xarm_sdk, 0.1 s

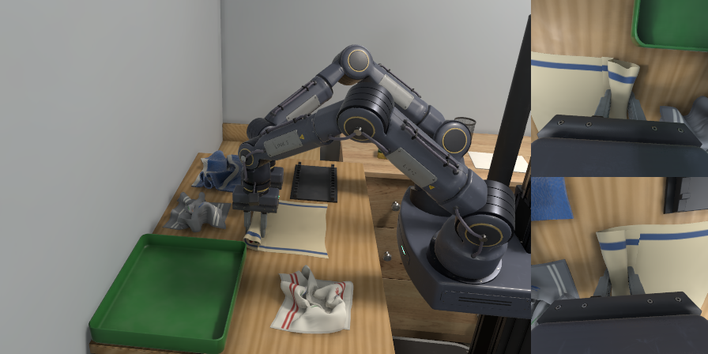R 559 -50 16, 0 0 -100, -100 1 0, 27. L 559 73 17, 0 0 -100, 100 -1 0, 27. Base. Camera 418 1105 706, 10 -88 -46, -99 -13 2
right.set_servo_cartesian([558.9, -49.5, 15.8, 179.8, -0.2, -90.5])
right.set_gripper_position(210)
left.set_servo_cartesian([559.3, 73.4, 16.6, 180.0, 0.0, 89.6])
left.set_gripper_position(210)
base.move(0.0, 0.0, 0.0)

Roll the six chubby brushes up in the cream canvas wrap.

right.set_servo_cartesian([559.1, -49.5, 16.1, 179.8, -0.2, -90.6])
right.set_gripper_position(191)
left.set_servo_cartesian([559.1, 73.4, 16.8, 179.9, 0.0, 89.5])
left.set_gripper_position(189)
base.move(0.0, 0.1, 0.0)
